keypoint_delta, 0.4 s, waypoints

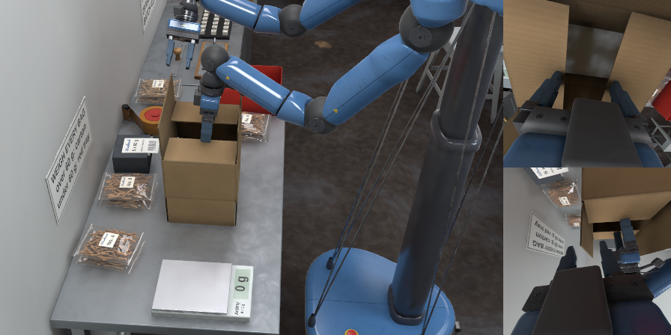R -195 949 1602, -14 70 -70, 99 13 -7, 46. L -101 1059 1437, -10 99 1, 7 0 100, 94. Base. Camera 2112, 1 64 77, 100 -2 0

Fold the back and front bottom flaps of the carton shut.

R485543457537505498458495503 L500502500499499500499499500 B500500500
